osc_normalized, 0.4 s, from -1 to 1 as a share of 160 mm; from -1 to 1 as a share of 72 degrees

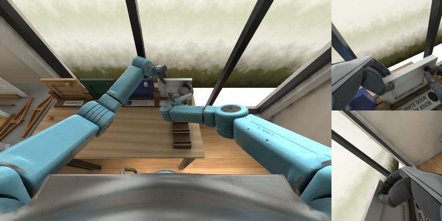R 609 -114 163, 100 1 1, 1 -98 -18, 20, tips 16 30 124, 23 64 125, 6 65 124. L 645 6 171, 0 -42 -91, -100 0 0, 13, tips 15 -33 124, 24 -60 125, 6 -61 125. Base. Head 0 56. Camera 114 0 631, 56 0 -83, 0 -100 0

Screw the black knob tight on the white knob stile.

[0.000, -0.002, -0.002, 0.645, 0.000, 0.000, 0.92, -0.002, 0.017, -0.005, -0.002, -0.016, -0.003, 0.000, -0.012, -0.006, 0.000, 0.000, 0.000, 0.000, 0.000, 0.000, 1.00, 0.000, 0.000, 0.000, 0.000, 0.000, 0.000, 0.000, 0.000, 0.000, 0.000, 0.000, 0.000, 0.000, 0.000]
